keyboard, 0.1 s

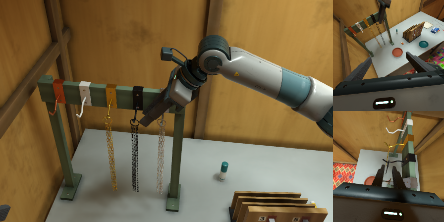R -33 584 683, -58 81 10, 16 -1 99, 28. L -184 472 269, 28 68 68, 87 11 -47, 128. Camera 1808, 2 64 77, 100 -3 0

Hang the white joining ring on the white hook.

R> d14 r8 s2
